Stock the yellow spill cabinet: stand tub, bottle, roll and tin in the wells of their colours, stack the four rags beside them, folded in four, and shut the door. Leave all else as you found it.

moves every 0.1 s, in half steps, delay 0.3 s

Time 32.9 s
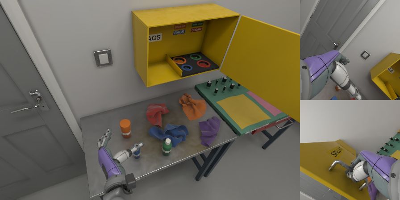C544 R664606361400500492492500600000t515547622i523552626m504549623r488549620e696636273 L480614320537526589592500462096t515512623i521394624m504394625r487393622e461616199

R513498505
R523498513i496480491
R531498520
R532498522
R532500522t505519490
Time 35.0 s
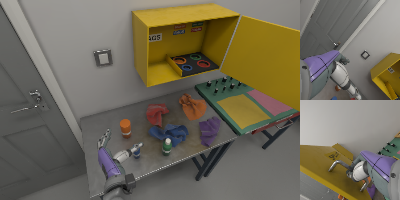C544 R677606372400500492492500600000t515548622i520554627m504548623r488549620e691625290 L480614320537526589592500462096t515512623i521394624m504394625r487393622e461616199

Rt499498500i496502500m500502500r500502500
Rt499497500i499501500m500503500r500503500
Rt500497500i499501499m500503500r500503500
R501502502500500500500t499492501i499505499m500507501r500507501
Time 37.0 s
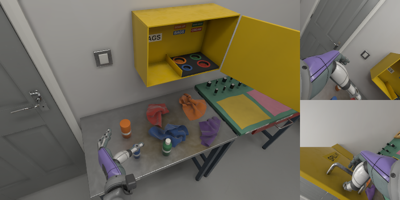C544 R678606372400500492492500600048t515515624i521578625m503578625r488579622e691624290 L481614320537526589592500462096t515512623i521394624m504394625r487393622e461616199

R528502488499510498500
R528504477499510498500
R528504462501512497500
R527506451501512497500
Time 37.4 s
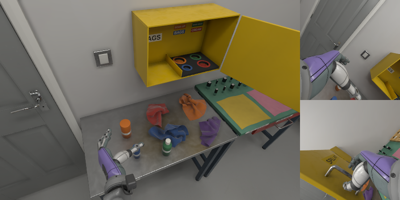C544 R684606372400500500500500600048t515515624i521578625m503578625r488579622e693624287 L481614320537526589592500462096t515512623i521394624m504394625r487393622e461616199

R529508439499512496500
R531510428498512494500
R531510421500512493500
R530510422501510494500
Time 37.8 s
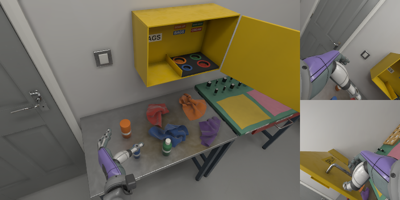C544 R689607366400502507507500600048t515515624i521578625m503578625r488579622e696629279 L481614320537526589592500462096t515512623i521394624m504394625r487393622e461616199

R519514427499510496500
R503518433498508494500e494542444
R480524441500506493500e488546443
R461532449500504493500
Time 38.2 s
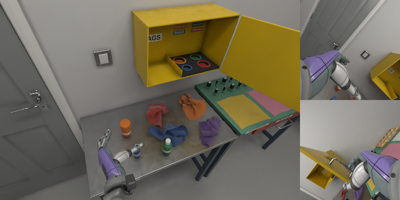C544 R696610349402507517517500599048t515515624i521578625m503579625r488579622e696642264 L481614320537526589592500462096t515512623i521394624m504394625r487393622e461616199

R440538461500500493500
R423544468499498491500
R413546472498498489500
R410546474496500491500
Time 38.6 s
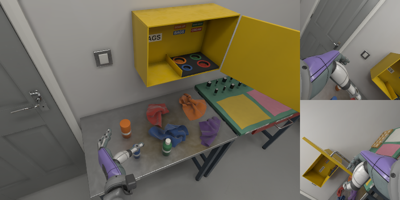C544 R691615338403512522522500597048t515515624i521578625m503579625r488579622e692653253 L481614320537526589592500462096t515512623i521394624m504394625r487393622e461616199

R411544483497500492500
R411542493498498494500
R408540504500498493500
R408538514500500493500
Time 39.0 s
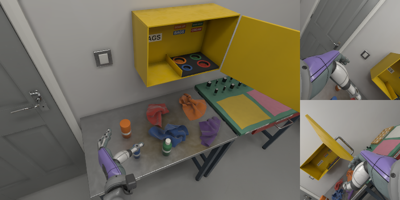C544 R673625332404519522523500597048t515515624i521578625m503579625r488579622e685662244 L481614320537526589592500462096t515512623i521394624m504394625r487393622e461616199

R406536522498500494500
R406536525498500494500
R407536526498500494500
R405536528499500496500
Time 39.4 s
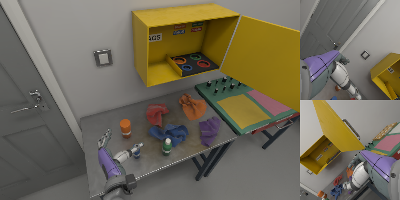C544 R654633334405524522522500598048t515515624i521578625m503579625r488579622e679667240 L481614320537526589592500462096t515512623i521394624m504394625r487393622e461616199

R405536528499500496500
R405536528498500494500
R405536528498500494500
R405536528498500494500e467522537
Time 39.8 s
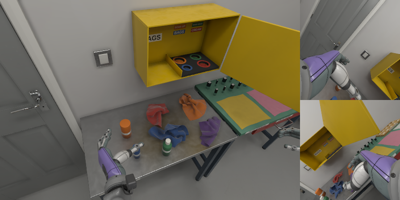C544 R635641339406527521522500598048t515515624i521578625m503579625r488579622e676670243 L481614320537526589592500462096t515512623i521394624m504394625r487393622e461616199

R406534525498500494500e455528537
R404532519498502494500
R404526507499502496500
R403520495
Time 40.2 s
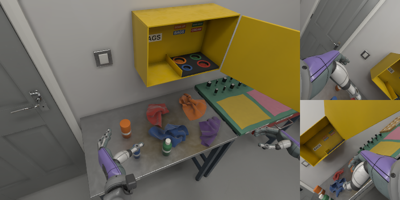C544 R615648345407531520521500598048t515515624i521578625m503579625r488579622e669675250 L481613320537526589592500462096t515512623i521394624m504394625r487393622e461616199

R402514484499500498500
R401510475
R402506469
R403504467e429520495
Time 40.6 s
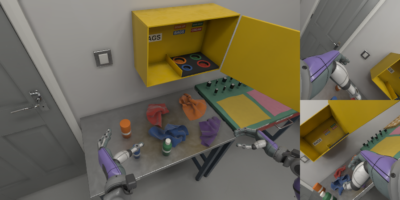C544 R595653346408534521522500598048t515515624i521578625m503579625r488579622e657681254 L481614320537526589592500462096t515512623i521394624m504394625r487393622e461616199

R402504465e453512502
R399504464e473504513
R402504465e478500522
R402504465e475500527
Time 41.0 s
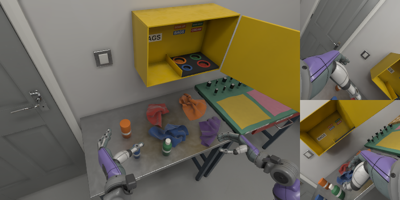C544 R578654341408534521522500598048t515515624i521578625m503579625r488579622e645684253 L481614320537526589592500462096t515512623i521394624m504394625r487393622e461616199

R403506467e469500533
R407504466e467498537
R438504476e477498527
R477500491e491498511
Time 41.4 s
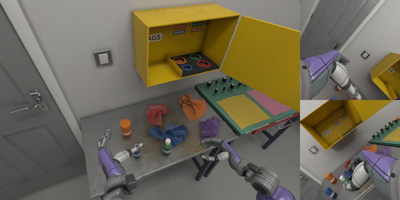C544 R554655333408534521522500598048t515515624i521578625m503579625r488579622e637685259 L481614320537526589592500462096t515512623i521394624m504394625r487393622e461616199

R497500499
hold
hold
hold
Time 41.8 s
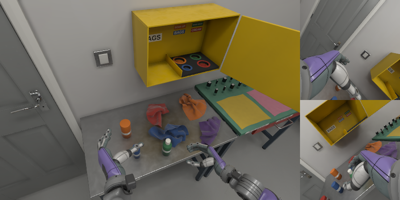C544 R544656329408534521522500598048t515515624i521578625m503579625r488579622e634685262 L481614320537526589592500462096t515512623i521394624m504394625r487393622e461616199

Le500508500
Le501520502
Le503532505
Le504540507
Le507550510
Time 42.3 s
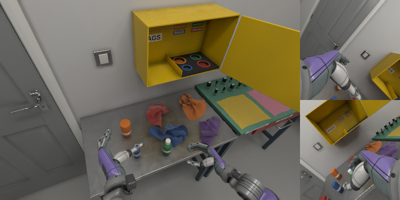C544 R544656329408534520522500598048t515515624i521578625m503579625r488579622e634685262 L481614320537526589592500462096t515512623i521394624m504394625r487393622e461617199

Le510560515
Le515568519
Le522578526
Le528582532
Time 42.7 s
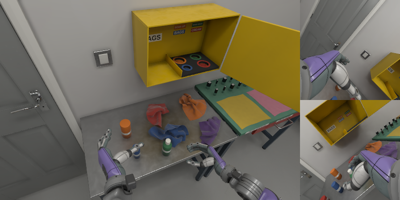C544 R544656329408534520522500598048t515515624i521578625m503579625r488579622e634685262 L481614320537526589592500462096t515512623i521394624m504394625r487393622e462624201

Le534586540
Le540586545
Le546582551
Le552576556
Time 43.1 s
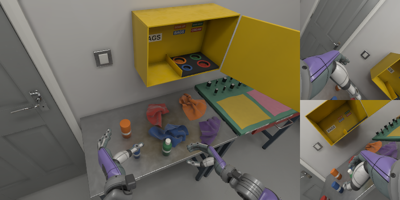C544 R544656329408534520522500598048t515515624i521578625m503579625r488579622e634685262 L481613320537526589592500462096t515512623i521394624m504394625r487393622e466639205

Le556570559
Le541546543
hold
hold
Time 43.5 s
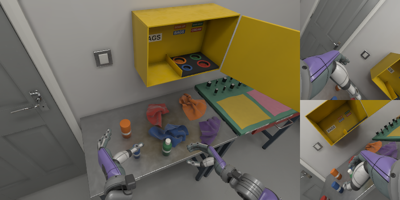C544 R544656329408534520522500598048t515515624i521578625m503579625r488579622e634685262 L481614320537526589592500462096t515512623i521394624m504394625r487393622e478658218

hold
B503499500
L500500500 B512495501
B524490501
